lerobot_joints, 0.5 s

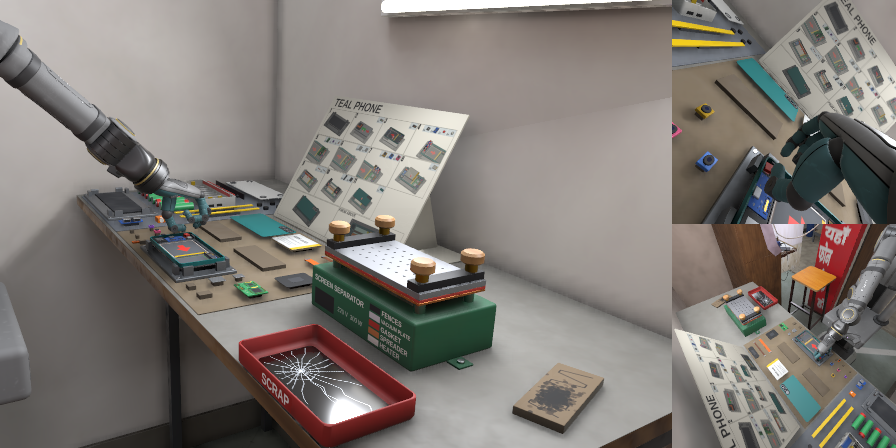R joints -47 1 -29 130 -69 15 83, 475 101 30, 15 0 -99, 99 -4 15, 5, tips 15 27 90, 15 52 92, 6 36 62. Torso joints 398. Base. Camera 98 -946 353, 53 80 -26, 84 -54 4
{"j1.pos": -46.6, "j2.pos": 1.3, "j3.pos": -28.6, "j4.pos": 129.7, "j5.pos": -68.9, "j6.pos": 14.9, "j7.pos": 83.3, "grip.pos": 6, "thumb_x.pos": 14.5, "thumb_y.pos": 26.9, "thumb_z.pos": 90.5, "index_x.pos": 15.0, "index_y.pos": 51.8, "index_z.pos": 91.6, "middle_x.pos": 5.6, "middle_y.pos": 36.5, "middle_z.pos": 61.7, "t1.pos": 397.5, "forward.pos": 0.0, "left.pos": 0.0, "turn_left.pos": 0.0}

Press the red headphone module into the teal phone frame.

{"j1.pos": -45.5, "j2.pos": 2.0, "j3.pos": -29.4, "j4.pos": 129.0, "j5.pos": -69.0, "j6.pos": 12.0, "j7.pos": 80.7, "grip.pos": 5, "thumb_x.pos": 14.6, "thumb_y.pos": 27.0, "thumb_z.pos": 90.5, "index_x.pos": 14.5, "index_y.pos": 51.5, "index_z.pos": 91.5, "middle_x.pos": 5.6, "middle_y.pos": 36.6, "middle_z.pos": 61.4, "t1.pos": 397.5, "forward.pos": 0.0, "left.pos": -0.1, "turn_left.pos": 0.0}
